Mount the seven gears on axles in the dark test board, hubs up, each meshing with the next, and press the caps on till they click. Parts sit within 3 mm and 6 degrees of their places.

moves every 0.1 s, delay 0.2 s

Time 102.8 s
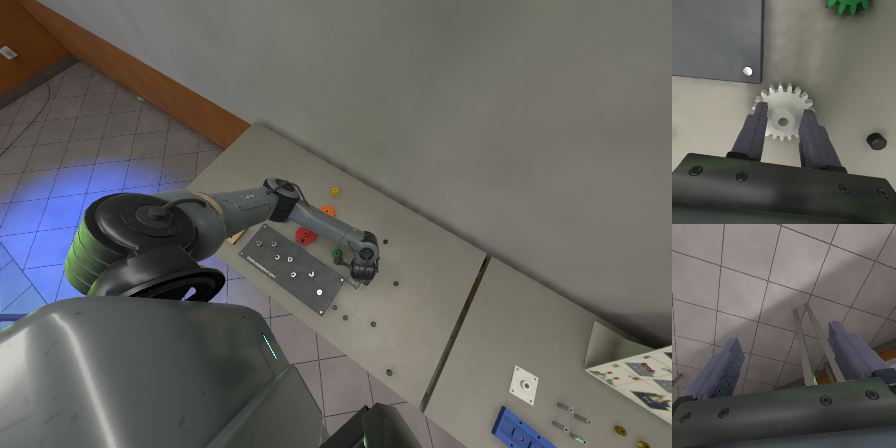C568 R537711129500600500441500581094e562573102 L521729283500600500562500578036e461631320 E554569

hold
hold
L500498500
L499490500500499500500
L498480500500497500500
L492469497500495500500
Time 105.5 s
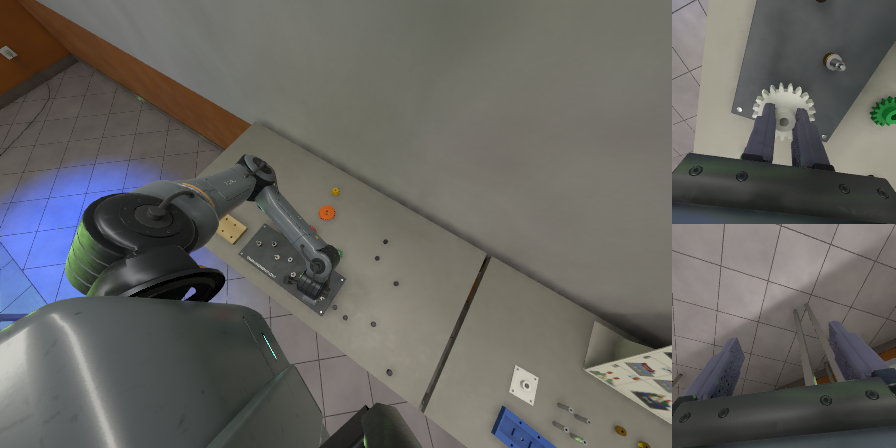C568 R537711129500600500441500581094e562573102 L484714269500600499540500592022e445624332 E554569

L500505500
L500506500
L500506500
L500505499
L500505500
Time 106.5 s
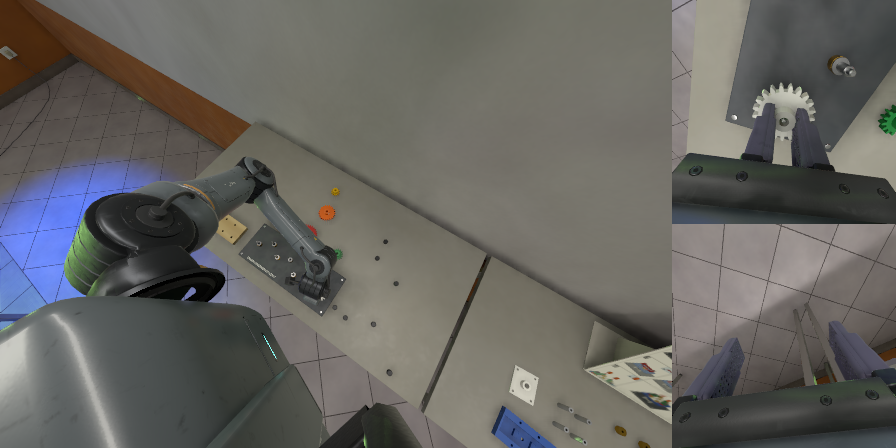C568 R537711129500600500441500581094e562573102 L484720269500600500540500592022e444625331 E554569

L500504500
L500502500
L500501500
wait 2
L500501500501500500514
hold
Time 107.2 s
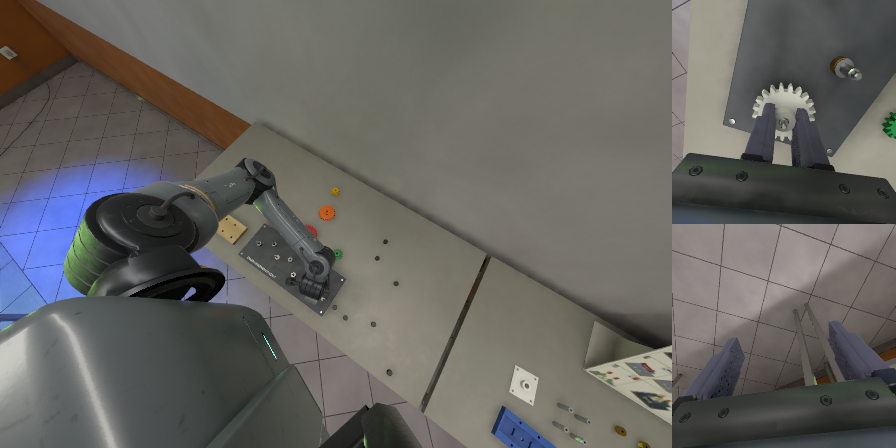C568 R537711129500600500441500581094e562573102 L484722269500600500540500592022e444626330 E554569

hold
hold
hold
hold
L500494500
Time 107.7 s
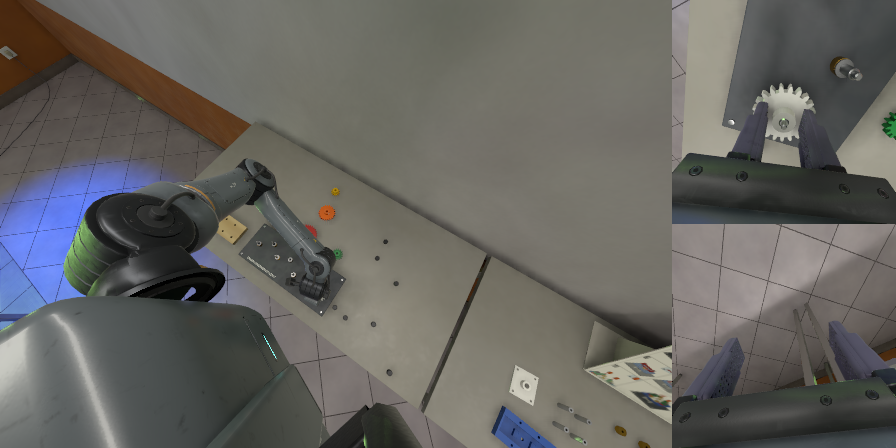C568 R537711129500600500441500581094e562573102 L484722269500600500540500592036e444626330 E554569

L500485500e503496504
L498479509500503500500
L494478524500509500500
L489483538500514501500
L487491546500516501500
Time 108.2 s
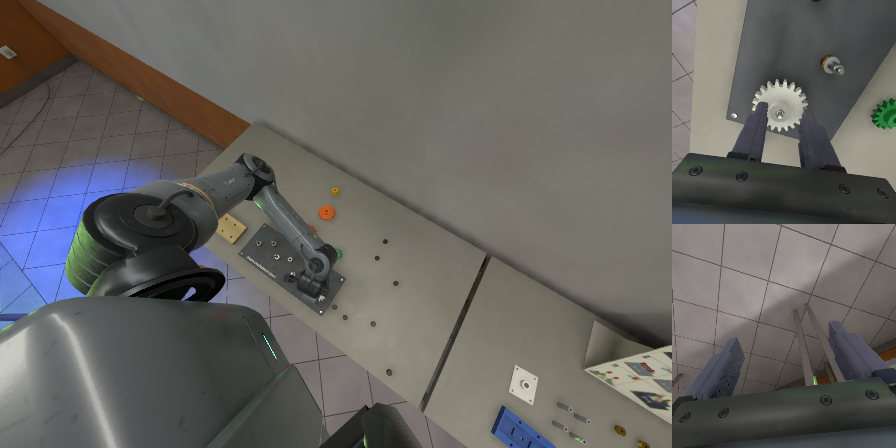C568 R537711129500600500441500581094e562573102 L482713276500600500549500587036e442621335 E554569

L487497548500517500500
L487499548500517500500
L486500549500516500500
L487500549500516500500
L486501548500517500500
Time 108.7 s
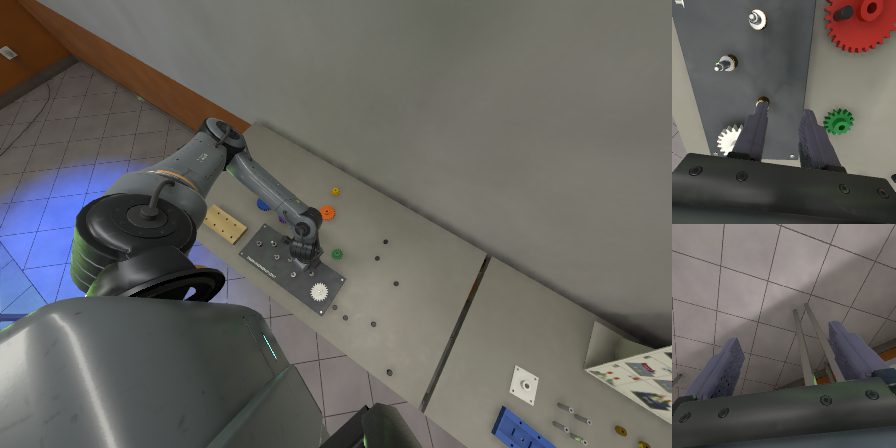C568 R537711129500600500441500581094e562573102 L476711300500600500572500570036e426604345 E554569

L487503549500517500500e481476506
L488510545500516500500e486484503
L490519539500515499500e494493501
L492523526500513500500e501501500
L497521513500508500500
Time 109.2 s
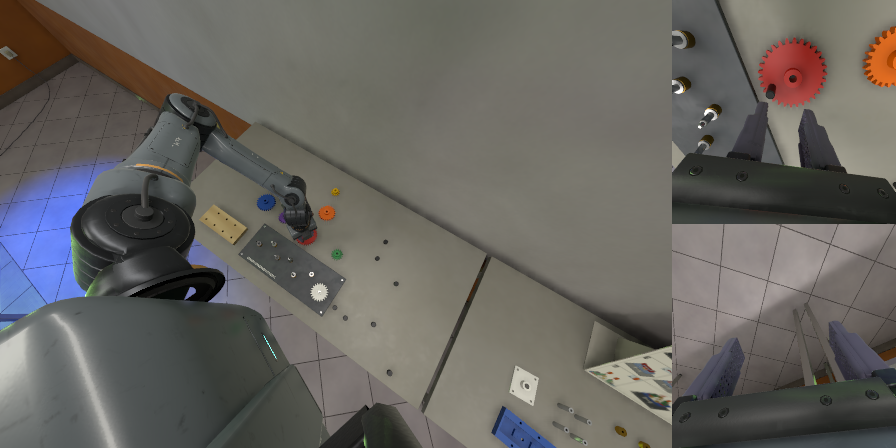C568 R537711129500600500441500581094e562573102 L468717327500600500591500542036e418594347 E554569

L500515504500504500500
L499507500
hold
hold
hold
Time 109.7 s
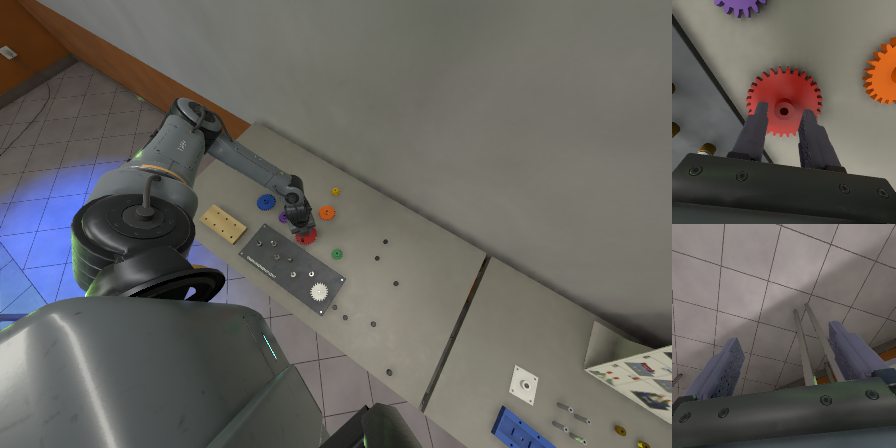C568 R537711129500600500441500581094e562573102 L467723329500600500593501537036e419597347 E554569

L500506501
L500513502
L500514501
L500512500
L500507500
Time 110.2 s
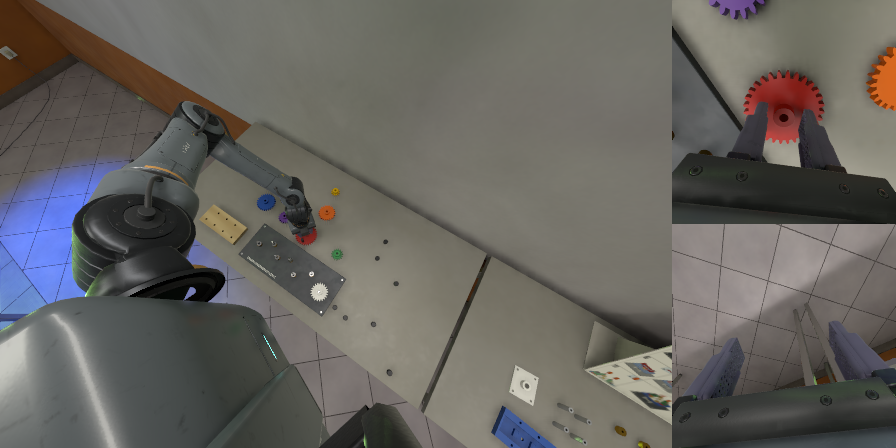C568 R537711129500600500441500581094e562573102 L467727330500600500593500537036e421599346 E554569

L500502500
L500500501
L500500501500500500464
L500500500
hold
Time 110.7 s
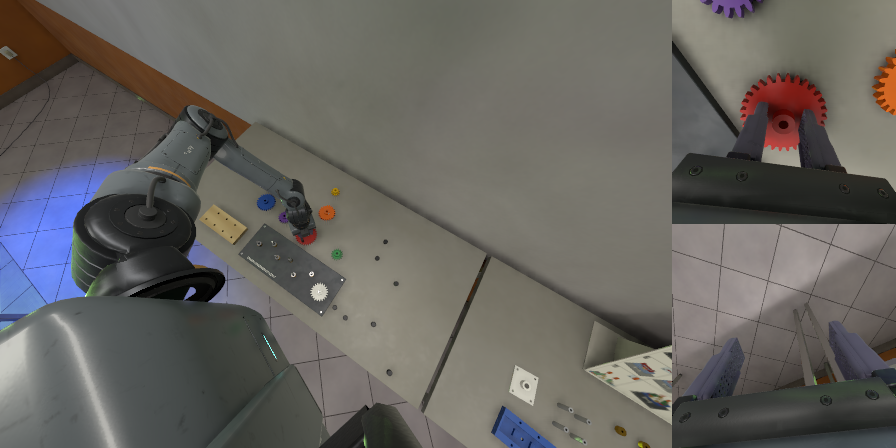C568 R537711129500600500441500581094e562573102 L467729330500600500593501537036e422600346 E554569

hold
hold
hold
L500498500
L500489499
L501478498
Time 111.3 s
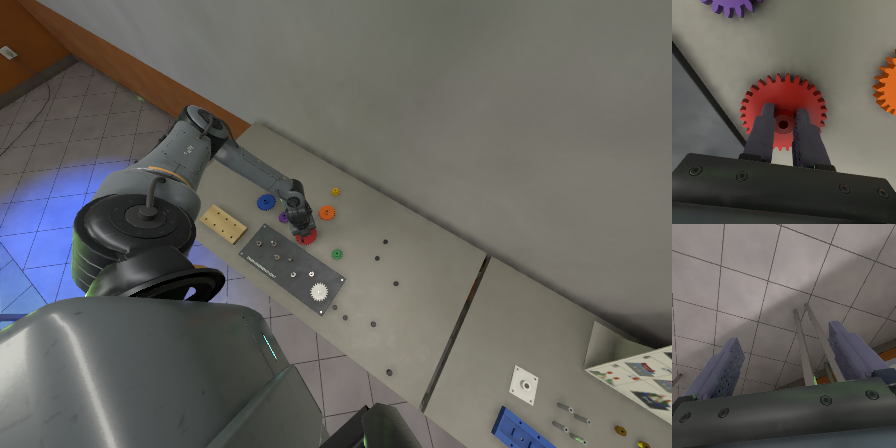C568 R537711129500600500441500581094e562573102 L467729330500600500593501537023e422600346 E554569

L502467490
L504462479500499500500
L506469465
L508481455500499500500
L510492449500498500500e519515499
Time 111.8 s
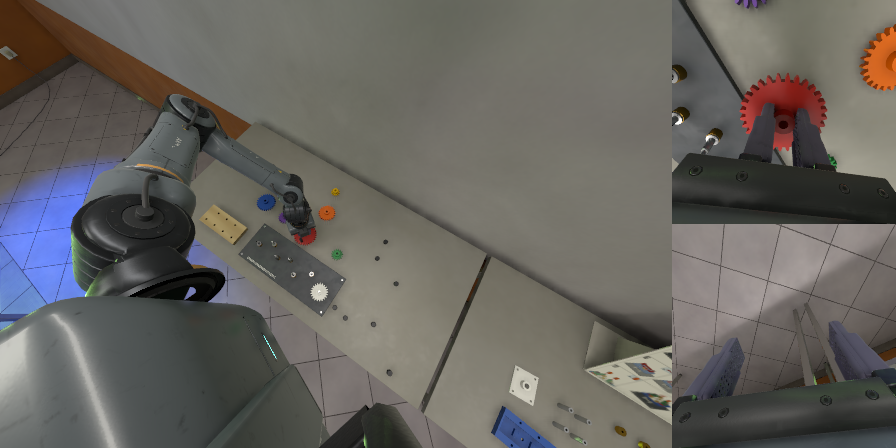C568 R537711129500600500441500581094e562573102 L469712321500600500593500538023e417594347 E554569

L510498447e526521497
L510500450500499500500
L508502454
L506502465
L504503477
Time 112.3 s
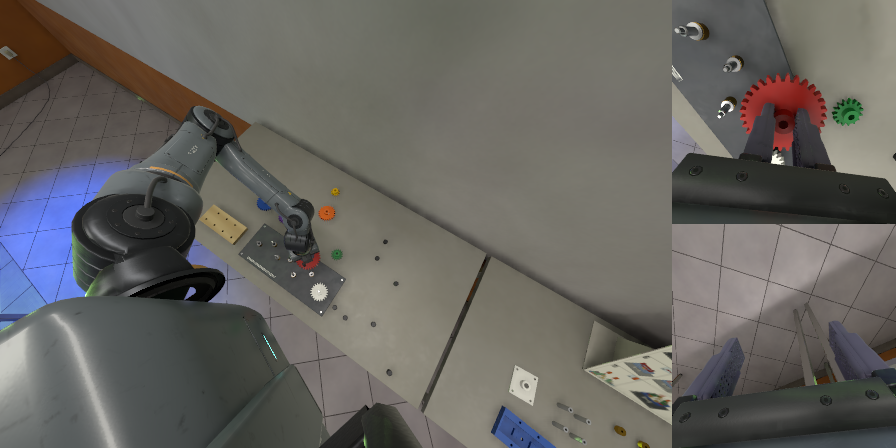C568 R537711129500600500441500581094e562573102 L474710295500600500592500540023e429606344 E554569

L502505490
L500505498
L500503500499499500500
L500501500
L500500500500500500500
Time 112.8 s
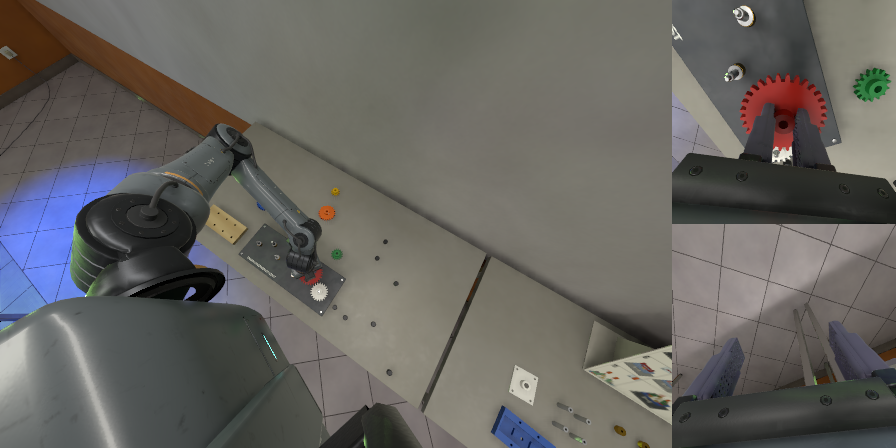C568 R537711129500600500441500581094e562573102 L475713287500600500591500541023e433610342 E554569

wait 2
L500501500
L500503501500499500500
L500504501
L501505501
L500505500
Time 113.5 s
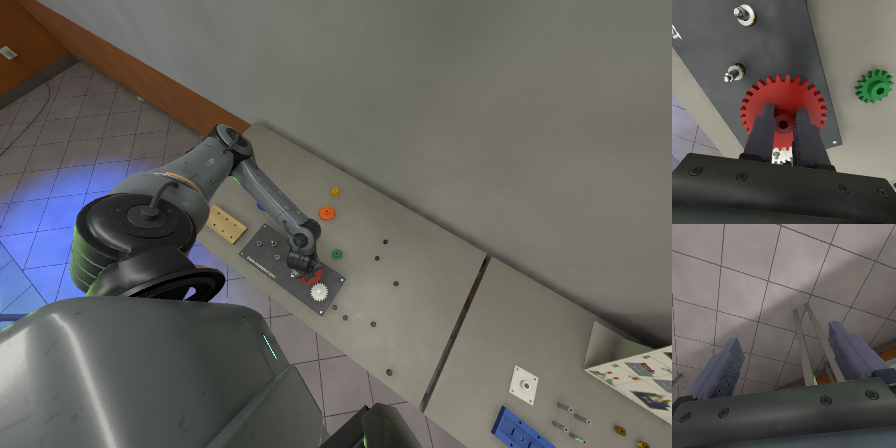C568 R537711129500600500441500581094e562573102 L475714287500600500591500541023e433610342 E554569

L500505500
L500505500
L500505500
L500505500
L500505500
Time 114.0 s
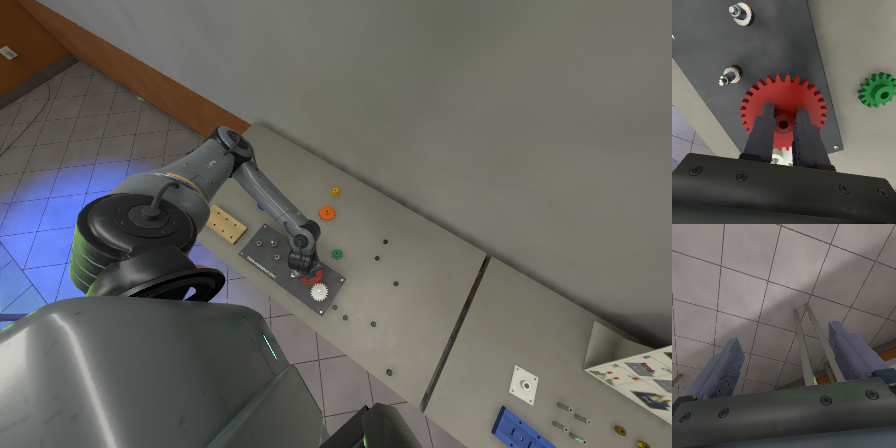C568 R537711129500600500441500581094e562573102 L475717287500600500591500541023e433612341 E554569

L500506500
L500506500
L500505500
L500505500
L500505500
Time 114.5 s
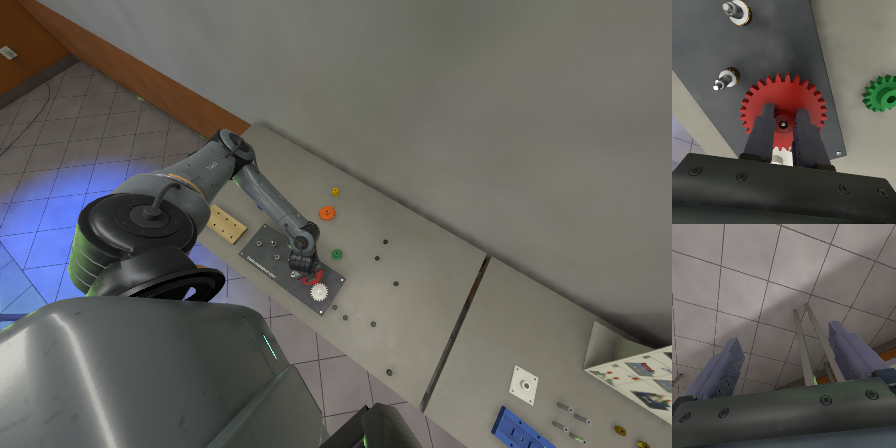C568 R537711129500600500441500581094e562573102 L475720287500600500591500541023e433613340 E554569

L500505500
hold
hold
L500500500
hold
hold
hold
L500500500500500500513
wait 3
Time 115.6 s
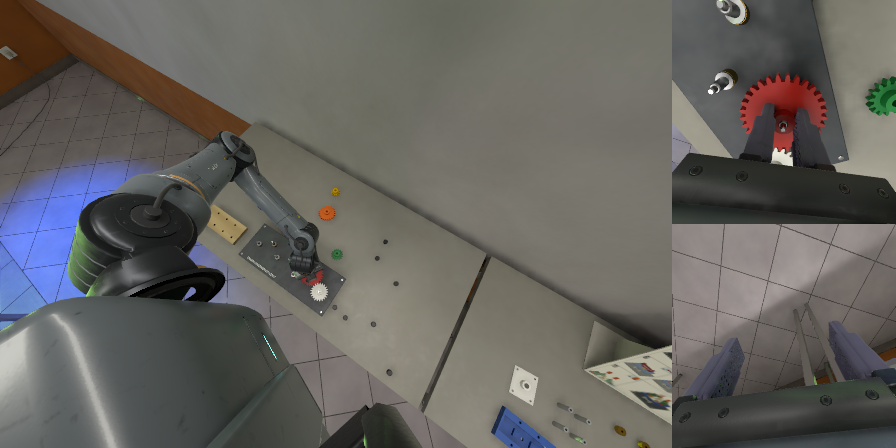C568 R537711129500600500441500581094e562573102 L475722287500600500591500541023e433613340 E554569

hold
hold
L500499500
L500492500
L499483502
L492484516500498500500
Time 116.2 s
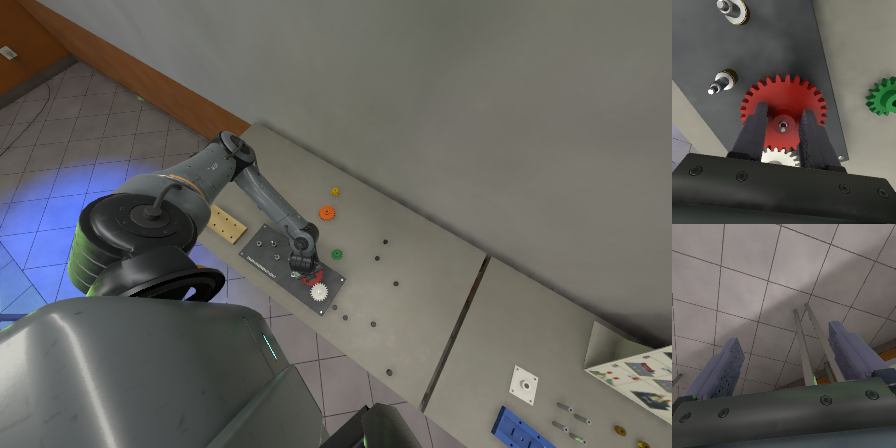C568 R537711129500600500441500581094e562573102 L475720287500600500591500541036e433613340 E554569

L483490534500496500500
L476495544500495500500
L475499547500495500500
L476500547500495500500
L476500547500495500500
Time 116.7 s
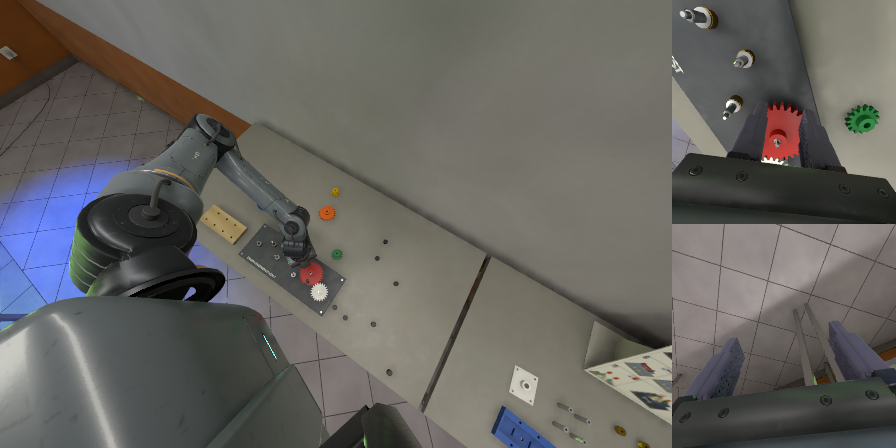C568 R537711129500600500441500581094e562573102 L467715302500600500588500547036e418600345 E554569

L476500547500495500500
L476500547500494500500
L476500547500494500500
L475501547500495500500
L477506545501495500500
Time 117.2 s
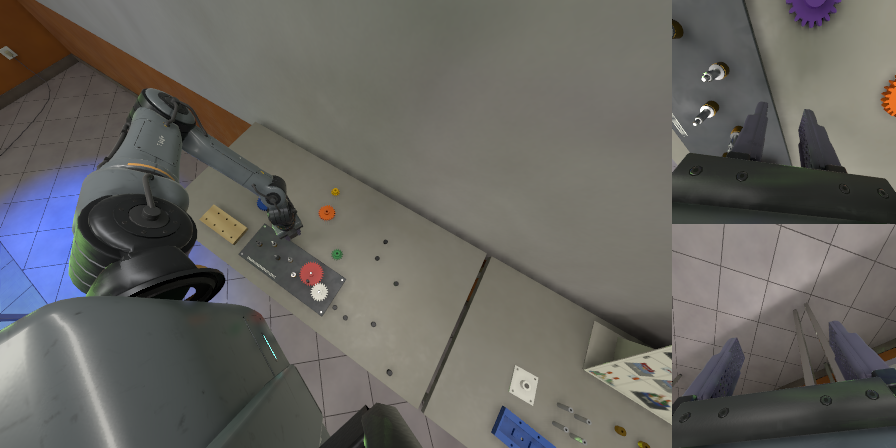C568 R537711129500600500441500581094e562573102 L454715329500600500583500556036e405587345 E554569

L479511541501495500500
L486515528500496500500e505502502
L493517514500497500500
L499512505
hold
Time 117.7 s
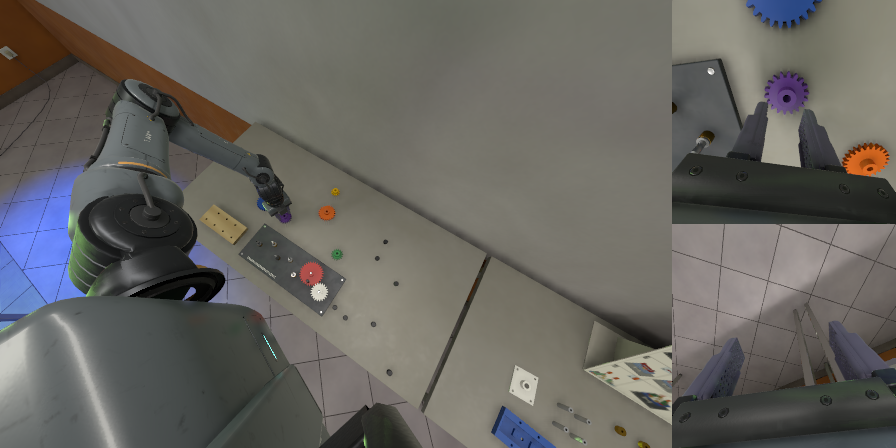C568 R537711129500600500441500581094e562573102 L443721350500600500577500563036e405586345 E554569

hold
hold
L500506500
L500513500
L500515499
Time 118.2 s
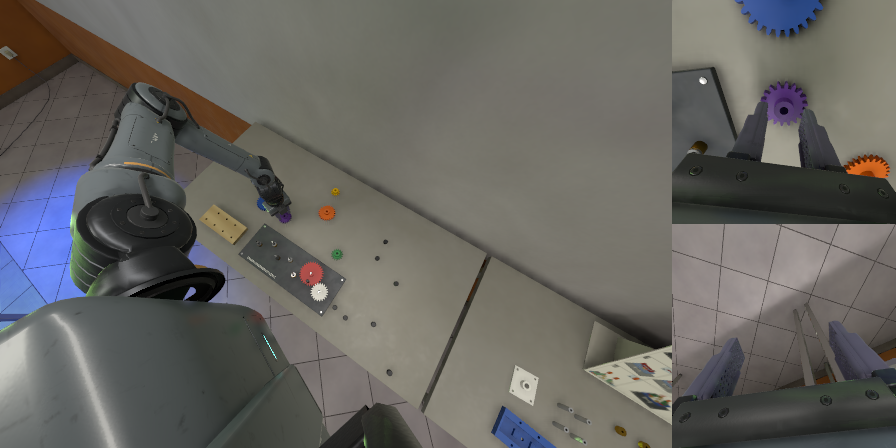C568 R537711129500600500441500581094e562573102 L443723350500600500577500563036e406588345 E554569

L500512500
L500507500
hold
hold
L500500501500500500464
